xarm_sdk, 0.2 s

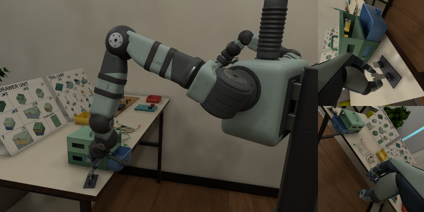R 410 -314 1095, 1 0 -100, 80 60 1, 33, tips 13 17 104, 17 62 106, 3 62 105, -11 62 102. L 486 324 853, 28 33 -90, -74 67 1, 9, tips 13 -24 104, 13 -53 105, 5 -37 54, -9 -35 47. Base. Camera -197 769 1323, 63 -73 -27, -75 -66 4
right.set_servo_cartesian([409.7, -313.6, 1094.5, 179.6, 0.0, 126.8])
right.set_gripper_position(343)
right.move_thumb(12.5, 16.7, 104.3)
right.move_index(17.3, 62.1, 105.7)
right.move_middle(3.0, 61.5, 105.0)
right.move_ring(-10.8, 61.7, 102.4)
left.set_servo_cartesian([486.5, 323.9, 852.5, 179.1, 25.6, -132.6])
left.set_gripper_position(95)
left.move_thumb(12.8, -23.6, 104.3)
left.move_index(13.2, -53.3, 105.4)
left.move_middle(5.2, -37.2, 53.5)
left.move_ring(-8.7, -35.3, 47.1)
base.move(0.0, 0.0, 0.0)

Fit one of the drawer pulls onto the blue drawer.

right.set_servo_cartesian([409.6, -314.0, 1094.5, 179.5, 0.0, 126.8])
right.move_thumb(12.4, 16.8, 104.2)
right.move_index(17.2, 62.3, 105.7)
left.set_servo_cartesian([481.6, 304.2, 867.8, 178.1, 26.4, -134.9])
left.set_gripper_position(0)
left.move_thumb(13.6, -34.5, 101.5)
left.move_index(14.8, -42.0, 102.1)
left.move_middle(5.2, -37.2, 53.8)
left.move_ring(-8.8, -34.9, 47.6)
base.move(-0.1, 0.1, 0.0)
